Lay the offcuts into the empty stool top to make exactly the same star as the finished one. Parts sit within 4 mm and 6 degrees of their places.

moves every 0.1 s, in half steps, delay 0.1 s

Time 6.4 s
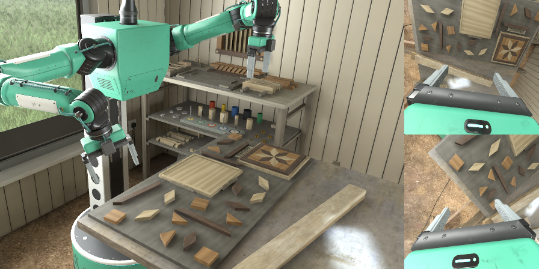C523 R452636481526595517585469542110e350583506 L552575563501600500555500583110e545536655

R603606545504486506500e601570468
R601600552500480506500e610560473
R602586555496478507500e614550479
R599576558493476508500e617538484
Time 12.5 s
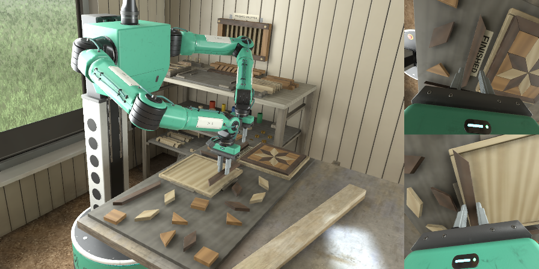C523 R532684580501600500417501556023e460602526 L554683657501600499586499450036e555583739

R498508499 L497526509500514500500
hold
hold
hold
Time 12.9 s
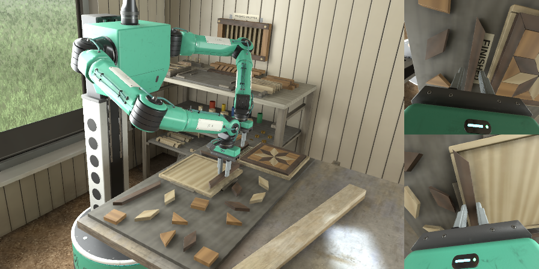C523 R532685580501600500417501556023e460603526 L554687659500600499583499445036e555584739

hold
hold
R496496499 L497496497
R494496498
L496496499
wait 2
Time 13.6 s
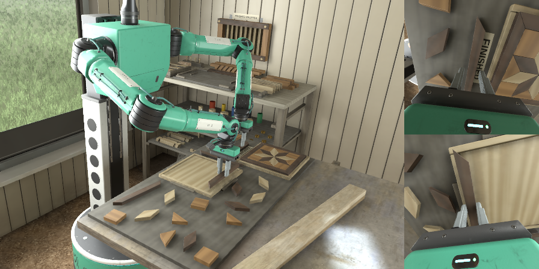C523 R531685580501600500417501556023e460603526 L554686658500600499583499445036e555584739

R497502501
R499506504
R497510501
R498512499
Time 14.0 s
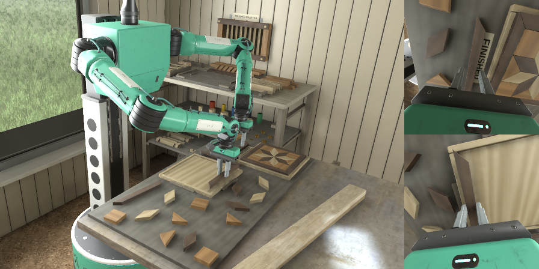C523 R531687581501600500417501556023e460603526 L554686658500600499583499445036e555584739

R498512499e504502506
R497510501 L498500499
R497508501 L501516498
R498508499 L501532498503500499500
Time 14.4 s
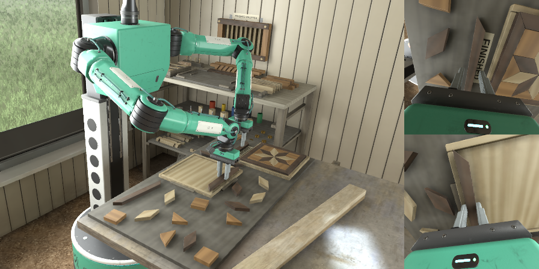C523 R531689581501600500417501556023e461604527 L554688658500600499583499445036e555585738

R501504498 L499530497
R501502496 L498520499
L497510501
hold
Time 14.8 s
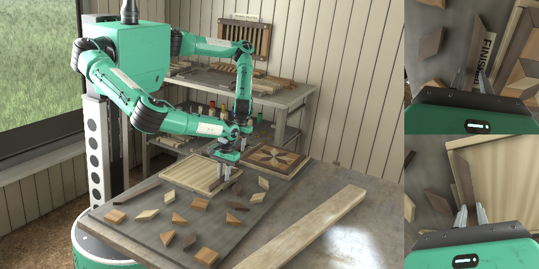C523 R532690580501600500417501556023e461605528 L554693658501600500583500445036e556587736

R498498499500500500500
R498498499500500500510 L498498499500500500482
R498498499500500500507
hold
